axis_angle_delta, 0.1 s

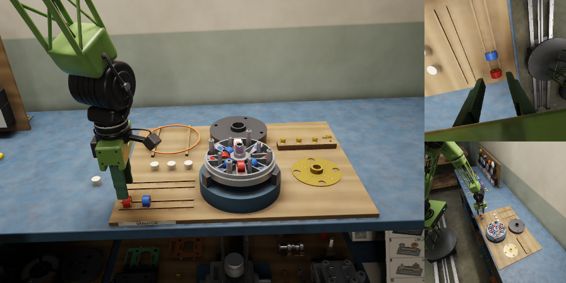R 631 64 56, 0 -1 -100, -83 -56 0, 43. Base. Camera 218 -441 538, 71 48 -51, 54 -84 -4

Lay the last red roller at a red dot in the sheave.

position: -0.1 0.0 -0.5; rotation: 0.64 0.36 -0.67 0.5
base: 0.0 0.0 0.0
